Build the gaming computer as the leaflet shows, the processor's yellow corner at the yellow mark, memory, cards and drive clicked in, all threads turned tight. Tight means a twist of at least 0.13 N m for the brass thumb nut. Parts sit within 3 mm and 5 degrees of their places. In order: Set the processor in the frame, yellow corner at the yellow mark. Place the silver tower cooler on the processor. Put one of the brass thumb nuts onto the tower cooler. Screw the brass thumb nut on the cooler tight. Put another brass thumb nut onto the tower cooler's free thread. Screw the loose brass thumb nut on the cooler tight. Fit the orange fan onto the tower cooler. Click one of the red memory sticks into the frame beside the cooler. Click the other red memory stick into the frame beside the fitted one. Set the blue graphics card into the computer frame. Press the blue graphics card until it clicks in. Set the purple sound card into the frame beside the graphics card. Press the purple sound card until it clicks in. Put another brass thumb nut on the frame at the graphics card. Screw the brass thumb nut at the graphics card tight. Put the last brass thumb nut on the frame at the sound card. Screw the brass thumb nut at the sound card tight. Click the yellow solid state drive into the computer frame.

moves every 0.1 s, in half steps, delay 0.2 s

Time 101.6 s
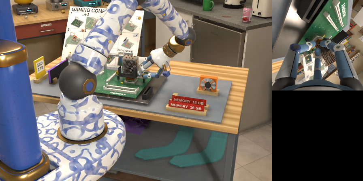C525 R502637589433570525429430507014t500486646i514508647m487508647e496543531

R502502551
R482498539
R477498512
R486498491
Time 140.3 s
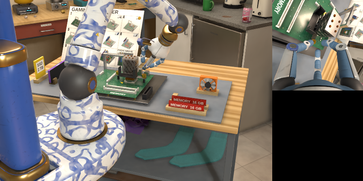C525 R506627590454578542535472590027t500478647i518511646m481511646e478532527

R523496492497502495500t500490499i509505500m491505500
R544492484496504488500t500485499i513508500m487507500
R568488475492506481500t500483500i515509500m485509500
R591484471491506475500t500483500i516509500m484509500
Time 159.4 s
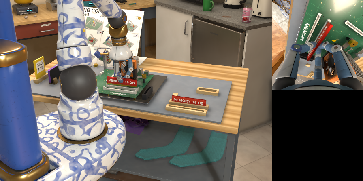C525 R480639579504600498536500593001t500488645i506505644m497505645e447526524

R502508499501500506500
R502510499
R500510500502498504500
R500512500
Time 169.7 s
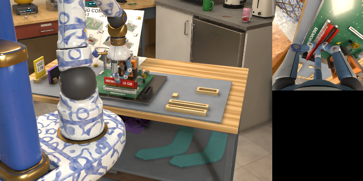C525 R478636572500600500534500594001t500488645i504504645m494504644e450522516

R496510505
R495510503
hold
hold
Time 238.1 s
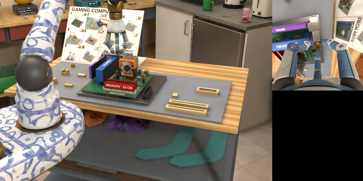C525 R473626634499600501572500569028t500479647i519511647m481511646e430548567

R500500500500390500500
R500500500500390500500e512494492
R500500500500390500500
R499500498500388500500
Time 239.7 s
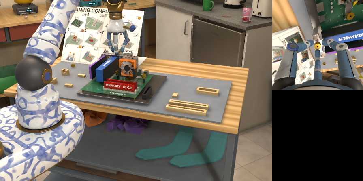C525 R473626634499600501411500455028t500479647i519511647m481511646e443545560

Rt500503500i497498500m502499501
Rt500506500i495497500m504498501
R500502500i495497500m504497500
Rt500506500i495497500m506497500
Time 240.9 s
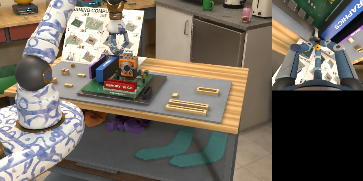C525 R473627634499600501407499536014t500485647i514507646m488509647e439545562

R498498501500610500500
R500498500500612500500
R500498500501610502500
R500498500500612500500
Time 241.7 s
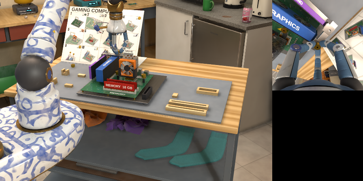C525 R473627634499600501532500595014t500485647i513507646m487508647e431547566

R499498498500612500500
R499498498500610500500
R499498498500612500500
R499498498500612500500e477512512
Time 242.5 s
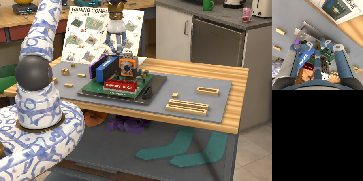C525 R473627634499600501588501453014t500486647i513507647m487508647e423552571

R497498499500612500500
R497496499500612500500e481518512
R497496499500604500500
R497496499500566500500t500511495i485494492
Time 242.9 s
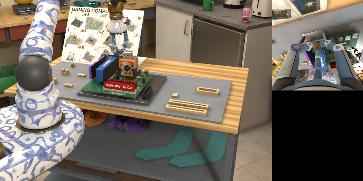C525 R473627634499600501527501404014t500486647i513507647m487508647e420555573

R497496499500526500500
hold
hold
R499498498500500500500
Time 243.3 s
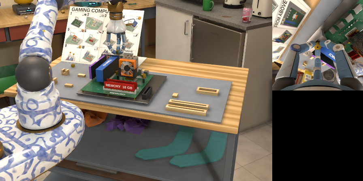C525 R473627634500600501487501401014t500485647i513507647m487508647e418556574

hold
hold
hold
R499498498500500500500
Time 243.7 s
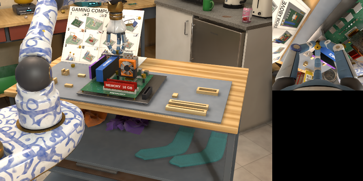C525 R473627634500600501486501401014t500485647i513507647m487508647e418556574

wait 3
Ri486495493
Rt500505498i493498497m506494497
Rt500499500i500499500m500500501
Ri501500500m499500500
R500500500t500499500i501501500m499501500
Rt500499499i501502499m498501499
Rt500497499i502502499m497502499
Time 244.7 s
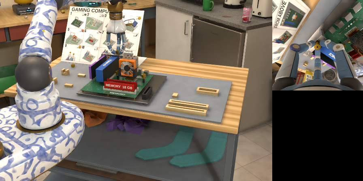C525 R473627634500600501486501401017t500483647i515507647m486508648e418556574

Rt500495499i505503499m495502499
Rt500496500i504502500m496502500
hold
hold
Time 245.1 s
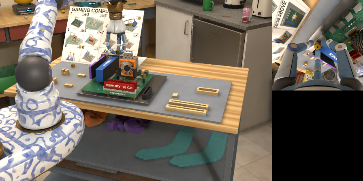C525 R473627634500600501486501401025t500479646i518510646m482510646e418556574

R498498501500468500500
R496498502500424500500
R498496501498396501500
R500498500499390503500
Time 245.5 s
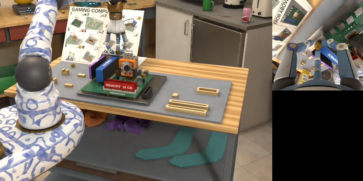C525 R473627634500600501512501401028t500478647i519511646m481511647e419555573

R500500500501390502500
R500498500501388502500e511490490
R499498498500388500500
R500500500500388500500
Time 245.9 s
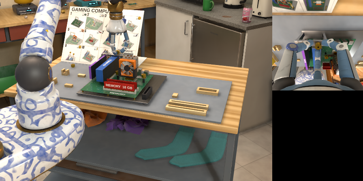C525 R473627634499600501573501432028t500478647i519511646m481511647e423553571

R500500500500388500500
R500498500503388501500
R500498500501390502500
R500500500500390500500
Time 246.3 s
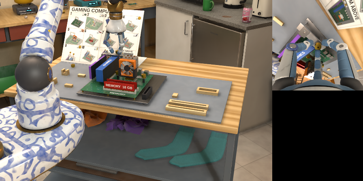C525 R473627634499600500600501507028t500478647i519511646m481511647e426551569

R500500500500390500500e512494494
R500500500500390500500
R500500500501390502500
R502500499501388502500
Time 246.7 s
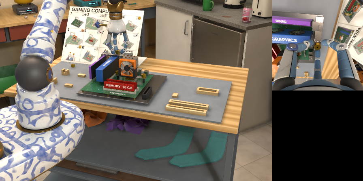C525 R473626634499600500564501577028t500478647i519511646m481511647e429548567

R502500499500388500500
R500498500500390500500
R500498500500390500500
R500500500501388502500e513496491
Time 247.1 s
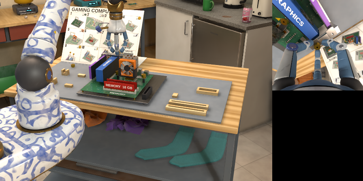C525 R473626634499600500478500597028t500478647i519511646m481511647e435547564

R499500498501388502500
R500500500500388500500
R500500500502390499500
R500500500500390500500
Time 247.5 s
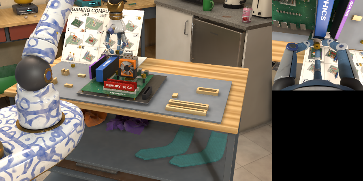C525 R473626634498600500419499559028t500478647i519511646m481511647e437546563

R499500498500390500500
R500500500501390502500
R500498500501418502500
R500498500500460500500
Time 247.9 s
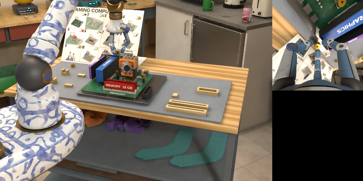C525 R473626634499600500404499472028t500478647i519511646m481511647e443546561

hold
hold
hold
hold
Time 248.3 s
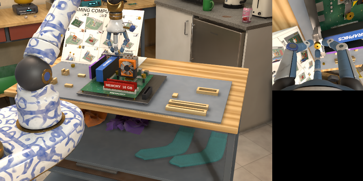C525 R473626634499600500410499456028t500478647i519511646m481511647e443546560

hold
R502500499
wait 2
Rt500501500i499500500m501500500
R502502499t500505500i496498500m505497500
hold
Rt500505500i496498500m505497500
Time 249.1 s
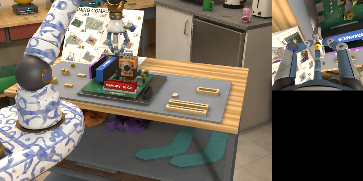C525 R473627634499600500410499456025t500480647i518510647m482510647e444546560

R500500500500506500500t500505500i496498500m505497500
R500500500500544500500t500505500i496498500m503498500
R502500499500586500500t500501499i498499499m503498498e480500508
R502500499500608500500t500505497i493497496m507495495
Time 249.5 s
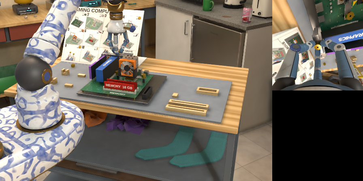C525 R473627634499600500408499460017t500484647i515508647m486508648e444546560

R499498498499610498500t500509495i489494493m512491492
R499498498500610500500t500511494i486493492m514490491
R500498500500612500500i487493493m514490492
R500496500500612500500t500510495
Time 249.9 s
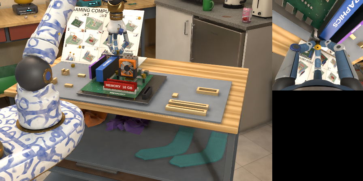C525 R473627634499600500406499535015t500485646i513507646m487508646e439546562

R500496500499612498500
R499496498500610500500m513491492
R499496498500610500500e477506512
R499496498498612501500
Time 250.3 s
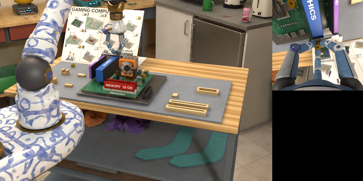C525 R473627634499600501471499596014t500485646i514507646m488508646e435546564

R499496498498610501500
R500496500500610500500
R499496498499610498500
R500496500499610498500t500511495i487494493m512490492
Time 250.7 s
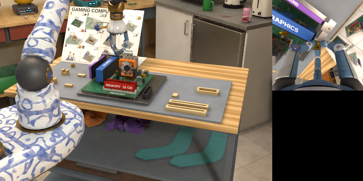C525 R473627634498600500550500587014t500485646i514507646m488508646e431548566

R500496500500612500500
R500496500500612500500e479510511
R500496500500612500500
R498496501500612500500
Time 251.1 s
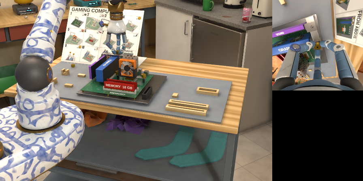C525 R473627634498600500597501524014t500485646i513507646m487507646e427550569

R500496500500610500500
R500496500499610498500
R500496500499612498500
R500496500500610500500e481516512
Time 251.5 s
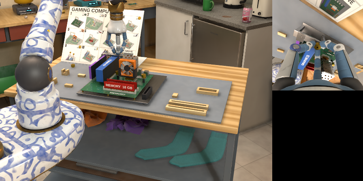C525 R473627634499600500584501446014t500485646i513508646m487507646e424552571

R500496500500610500500
R500496500499610498500
R499496498500604500500
R500496500500568500500i489492494
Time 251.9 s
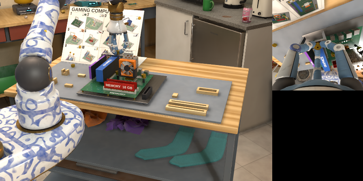C525 R473627634499600501519501402014t500485646i513508646m487507646e420555573

hold
hold
hold
Rt500505498i494496497m507495497
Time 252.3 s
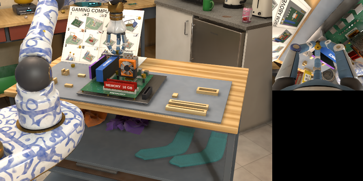C525 R473627634499600501489501401014t500485646i513508646m487507646e419556574

R500496500500500500500t500499500i499500500m501500500
Ri501500500m499500500
Rt500499500i501501500m499500500
Rt500498499i502501499m498500499
Rt500497499i502501499m498501499
Rt500495500i504502500m496502499
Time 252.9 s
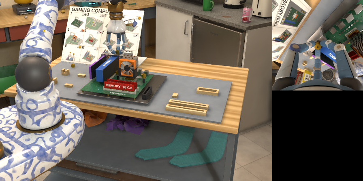C525 R473627634499600501489501401018t500484647i515509647m485509647e419556574

Rm497502500
hold
hold
R499498498500474500500
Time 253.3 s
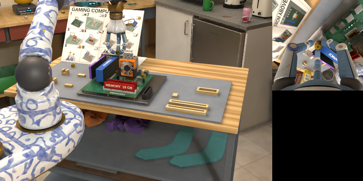C525 R473627634499600501489501401026t500479646i518510646m482510646e419556574

R501498497500428500500
R502498499500394500500e512488492
R502498499500380500500
R500500500500380500500
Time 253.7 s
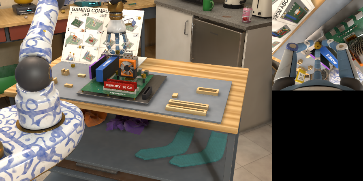C525 R473627634499600500523501403027t500478646i519511647m481511646e421554573

R500498500503380501500
R500498500503380501500
R500500500500380500500e513490491
R500500500500380500500
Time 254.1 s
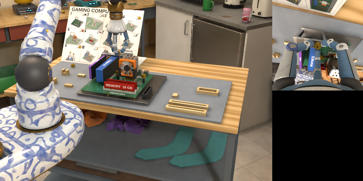C525 R473626634499600501590502456027t500478646i519511647m481511646e425551570

R500500500500380500500
R501498497500382500500
R502500499500380500500
R500500500500380500500
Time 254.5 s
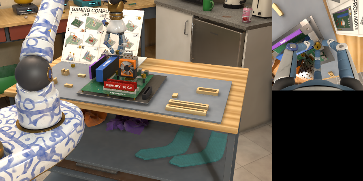C525 R473627634499600501595501531027t500478646i519511647m481511646e427549568

R500500500500380500500e515494490
R500500500500378500500
R500500500501380502500
R500498500501380502500
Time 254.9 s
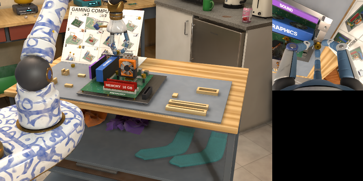C525 R473627634499600500527500596027t500478646i519511647m481511646e432547565

R500498500500380500500
R500500500500380500500e514498493
R502500499500380500500
R500500500500380500500
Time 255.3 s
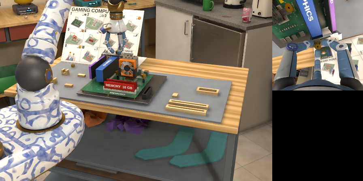C525 R473626634499600501443499582027t500478646i519511647m481511646e437546563

R500500500500380500500
R500500500500380500500
R500498500502380499500
R499498498503406501500
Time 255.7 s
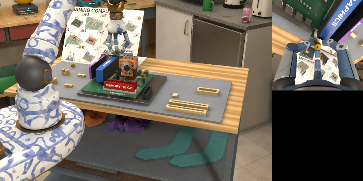C525 R473627634499600500402499519027t500478646i519511647m481511646e440546562

R499500498500454500500
hold
R498500501500498500500
hold
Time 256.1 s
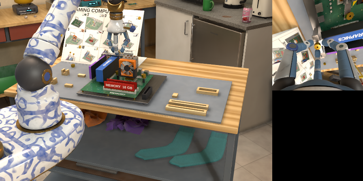C525 R473626634499600501410499457027t500478646i519511647m481511646e443545560

hold
R501500502t500505500i496498500m504498500
R499500503
Rt500505500i495497500m504498500
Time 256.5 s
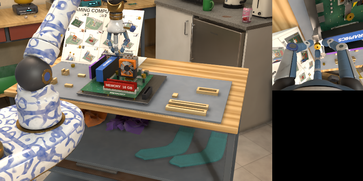C525 R473626634499600501410499456027t500478646i519511647m481511646e443545560

R498500501500508500500t500505500i495497500m504498500
R500500500500546500500t500502500i495497500m504498500
R500500500500586500500t500499500i500500499m504497500e480500510
R500500500500608500500t500503499i495498498m502498499
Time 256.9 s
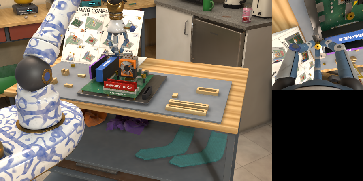C525 R473627634499600501408499461017t500484647i515508647m486508647e443546560

R500500500500612500500t500508497i490496495m507495496
R500500500500610500500t500512495i485493493m511493493
R500500500500612500500t500513494i485492492m512491492
R499498498500610500500
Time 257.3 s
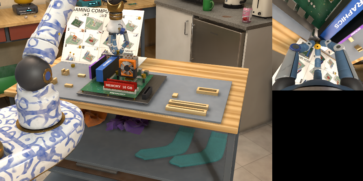C525 R473627634499600501403499526015t500484647i514508647m488508647e439546562

R499498498500610500500t500512494
R500498500498612501500i487491492e477508512
R500498500498612501500
R497498499500612500500
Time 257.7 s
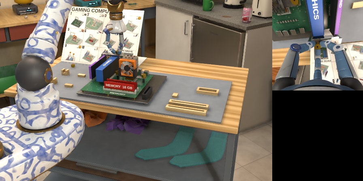C525 R473627634499600501461499592014t500485647i513508647m488508646e435547564

R497498499502610499500
R497498499500610500500
R498498501500610500500
R498498501500610500500
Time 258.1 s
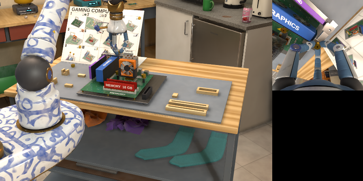C525 R473627634499600501532500595014t500485647i512508646m488508646e431547566

R497496499500612500500i488491493m511490492e477512512
R498496501500612500500
R498498501500610500500
R498496501500610500500
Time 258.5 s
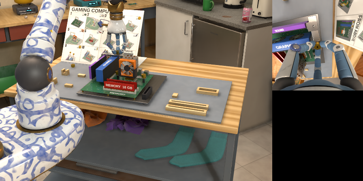C525 R473627634499600500595501532014t500485647i512508646m488508646e427550569

R496496502500612500500i489490493
R496496502500610500500
R498496501500610500500
R498496501500612500500e480514513
